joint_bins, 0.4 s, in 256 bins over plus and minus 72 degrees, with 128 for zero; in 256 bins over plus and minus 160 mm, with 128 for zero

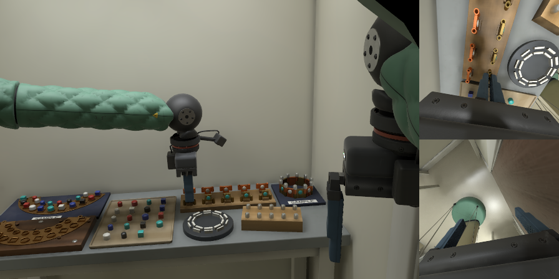R joints -26 26 15 141 33 -115 12, 354 -412 1018, 0 0 -100, 0 -100 0, 110. L joints 52 17 -79 77 -126 81 -13, 769 -40 857, 0 0 -100, -95 -30 0, 6. Torso joints 944. Base. Camera -13 -324 1256, 92 26 -30, 26 -96 -6

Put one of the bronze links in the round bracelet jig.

128 128 128 128 128 128 128 255 129 129 128 132 129 131 130 0 128 128 128 128
